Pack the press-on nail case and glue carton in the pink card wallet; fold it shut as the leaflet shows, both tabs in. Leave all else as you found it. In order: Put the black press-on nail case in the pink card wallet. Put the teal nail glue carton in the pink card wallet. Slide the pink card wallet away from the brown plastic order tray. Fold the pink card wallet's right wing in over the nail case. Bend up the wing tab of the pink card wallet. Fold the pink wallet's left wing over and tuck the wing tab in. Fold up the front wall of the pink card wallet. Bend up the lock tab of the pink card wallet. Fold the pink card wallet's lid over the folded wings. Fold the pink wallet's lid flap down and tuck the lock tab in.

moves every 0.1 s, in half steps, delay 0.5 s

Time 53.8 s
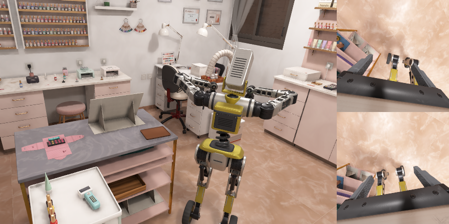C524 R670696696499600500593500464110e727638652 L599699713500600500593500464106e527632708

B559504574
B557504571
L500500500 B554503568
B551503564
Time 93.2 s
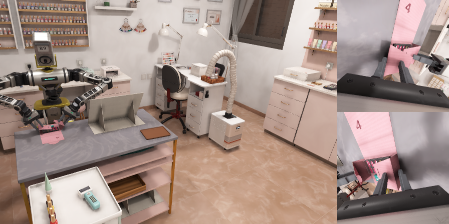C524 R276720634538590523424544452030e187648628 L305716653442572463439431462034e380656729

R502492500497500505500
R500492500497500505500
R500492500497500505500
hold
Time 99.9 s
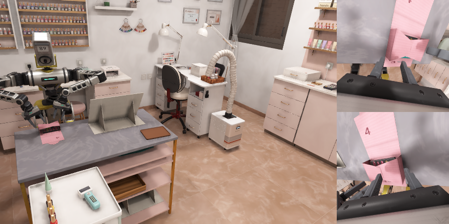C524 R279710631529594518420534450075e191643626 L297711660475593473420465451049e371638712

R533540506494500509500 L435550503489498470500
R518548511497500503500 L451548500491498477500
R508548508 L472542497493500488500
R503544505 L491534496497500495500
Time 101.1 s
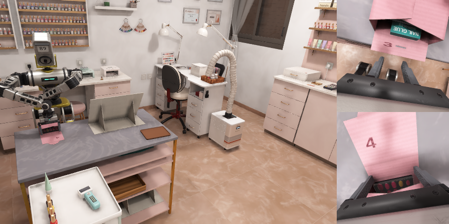C524 R296726630500600500415500447110e229644625 L276729667522591466416500446049e326643680

hold
hold
hold
hold
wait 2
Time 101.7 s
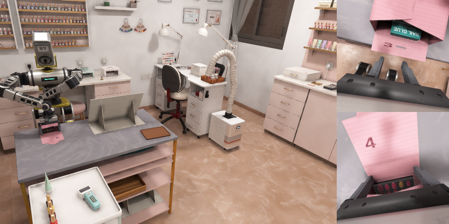C524 R296726630500600500415500447110e230645625 L276729667522591466415500447049e326642680

L503500495
L505500489
L507500487
L507500487
L504494491
L501486496
L500480498
L503478497
L503478495498500500500
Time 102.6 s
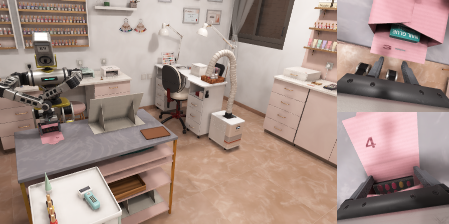C524 R296726630500600500415500447110e230645625 L277729665522591466416500447049e327642680

L504480493497500497500
L507480489495500497500
L507482487493500496500
L510484486491500496500
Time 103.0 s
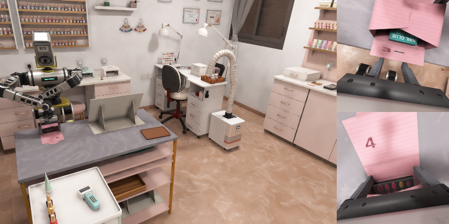C524 R296726630500600500415500447110e230645625 L278727664522591466415500447049e328640681

L510486484491500494500
L511488482491500494500
L511492482489500493500
L510496484487500493500
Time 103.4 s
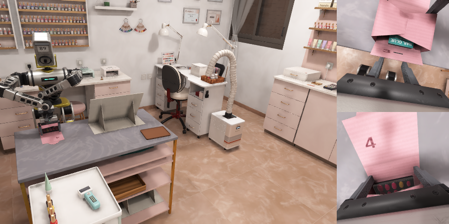C524 R296726630500600500415500447110e230645625 L279722662523590464415500447049e329637681

L510498486487500493500
L507498489
L504500491
L503500495496502507500
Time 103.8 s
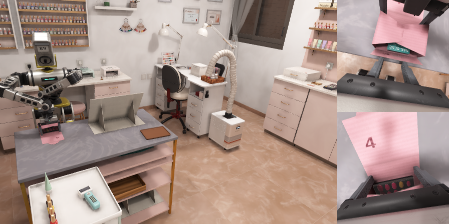C524 R296726630500600500415500447110e230645625 L281719659527587458415500447049e328635681

L502498499490502514500
L502498500487502517500
L500498498487502517500
L501498496490494516500
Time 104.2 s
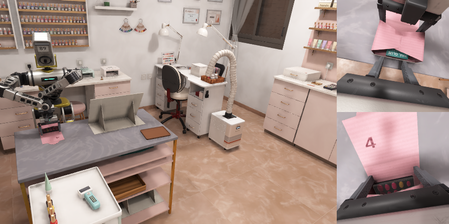C524 R296726630500600500415500447110e230645625 L283718656530582451415500447049e326634681

L501498494493486513500
L501500494500488502500
L501502496506494493500
L500504498507498489500
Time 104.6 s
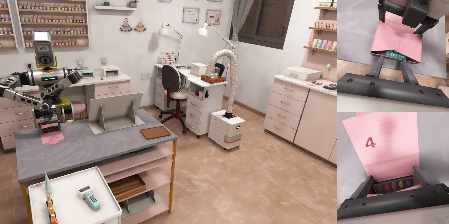C524 R296726630500600500415500447110e230645625 L283718656521581445415487448049e333634683

L500504500506500491500
hold
hold
L500506500502502499500
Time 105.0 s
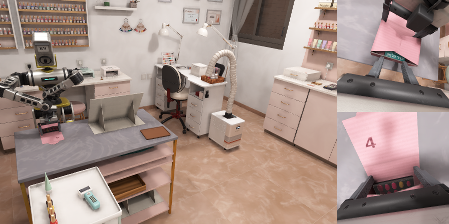C524 R296726630500600500415500447110e229645625 L283717655520580444420480443049e333635683

hold
hold
hold
hold
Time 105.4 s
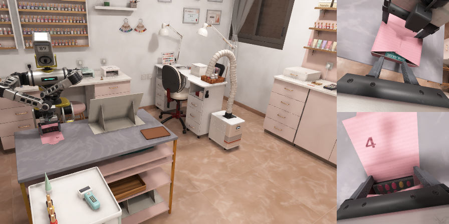C524 R296726630500600500415500447110e230645625 L283717655525581447420487442049e331635682

R500498498
R503490495500500500482
R514478477500504498500
R527472459500514498468
R531480450499534496500
R533490448498554491485e519496505
R533496448497564489500
R531498448497566489486
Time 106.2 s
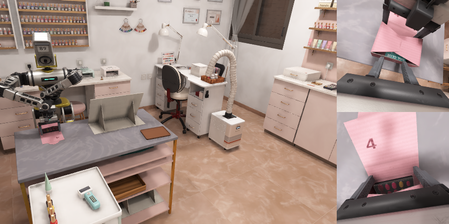C524 R297725629500600500415500447093e229645625 L283717655525581447420487442049e331635682

R531500450499566489500
R530498452499566489485
R530498452497566489500
R530498452497566489485
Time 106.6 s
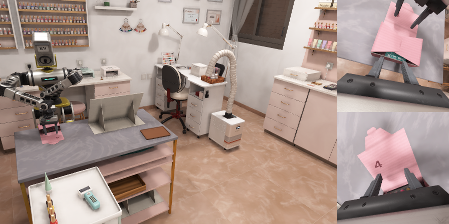C524 R304721618504600498403504475061e233644626 L283717655525581447420487442049e331635682

R531500450497566489500
R533500450497566489483
R533502450498564491500
R530506454498560491500
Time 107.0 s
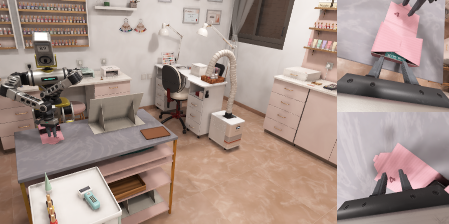C524 R310721607510599493404512525032e237645627 L283717655525581447420487442049e330635682

R520518468498540493500
R508530485499516498500
R501526496
R500516498498500500500
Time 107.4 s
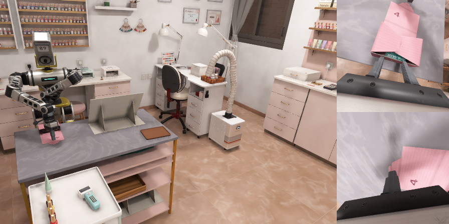C524 R317720596512598485429519567000e244648630 L283717655525581447419487442049e330635682

R502510500
R502508500
hold
R500506500
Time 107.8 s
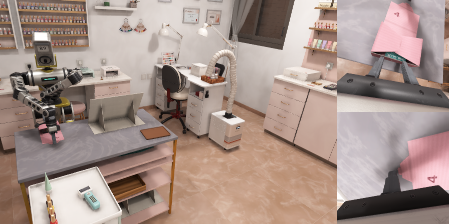C524 R320725591512598482448522583000e253653635 L283717655525581447419487442049e330635682

hold
hold
hold
hold
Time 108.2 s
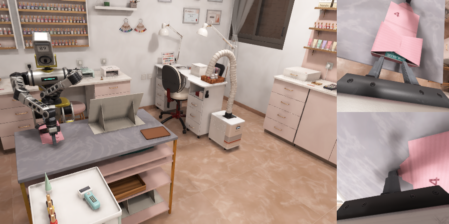C524 R320726591512597481448523582000e253655636 L283717655525581447419487442049e330635682

hold
R498504501
R497502503
R494500507
R494500507
R495500503
R497500503
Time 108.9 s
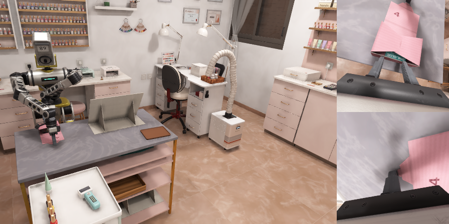C524 R320726591512597481448523582000e253655636 L283717655525581446419487442049e330635682

R497498505
R497496505
R497496503
R498496501
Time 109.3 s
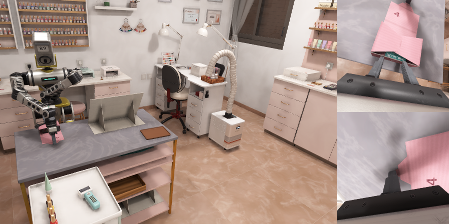C524 R320726592512597481448523582000e251653634 L283717655525581446419487442049e330635682

R498496501
R497496503
R497500503
R497504503
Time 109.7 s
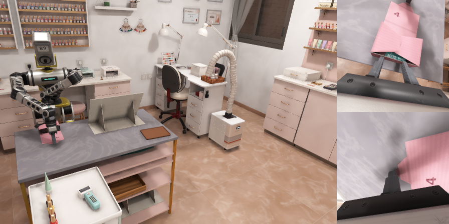C524 R319725592512597480448523582000e250653634 L283717655525581447419487442049e330635682

R497506505
R496506507
R493506511
R493508511
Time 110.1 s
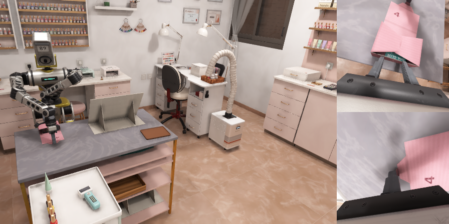C524 R319724593512597481448523582000e250652633 L283717655525581447419487442049e330635682

R494506509
R494502507
R496502507
R497502505
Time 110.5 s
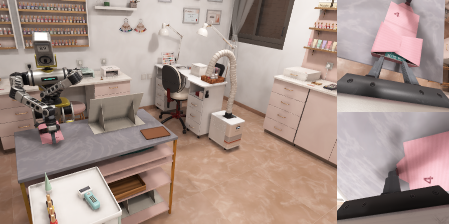C524 R319724593512597480448524582000e249651633 L283717655525581447419487442049e330635682

R500502502
hold
R500496498
R500490498
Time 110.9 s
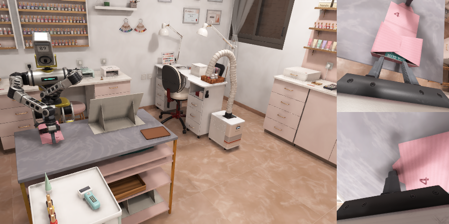C524 R317725595512597481448523582000e247651632 L283717655525581447419487442049e330635682

R504488493
R509490488
R512496484
R512506484
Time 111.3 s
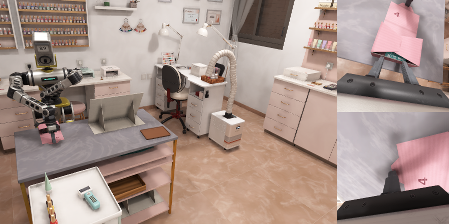C524 R317725596512597481448522582000e246650631 L283717655525581447419487442049e330635682

R505516489
R500520498
R500514500
hold
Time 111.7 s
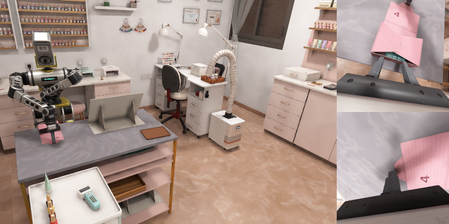C524 R318723594512597481448522582000e247650632 L283717655525581447419487442049e330635682

hold
hold
hold
R498500501
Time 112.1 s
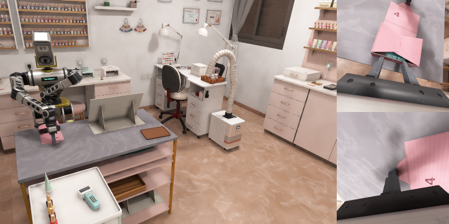C524 R319726592512597481448522582000e250653634 L283717655525581447419487442049e330635682

R495500505
R494500507
R496500507
R499496504
R499492504
R499490504
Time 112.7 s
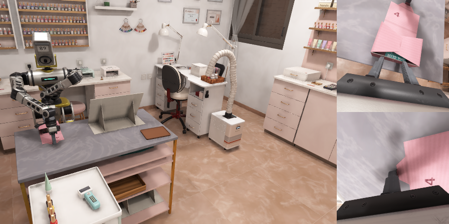C524 R319726593512597481448523582000e250653634 L283717655525581446419487442049e330635682

R497490503
R497490505
R494488509
R493488513
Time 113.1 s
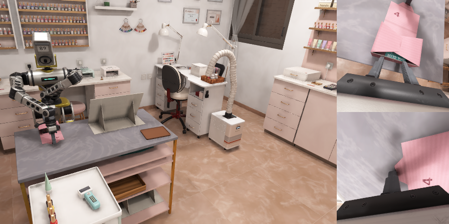C524 R318725594512597480448523582000e249652632 L283717655525581447419487442049e330635682

R491490512
R490492514e485482494
R490494516e487480495
R490500516
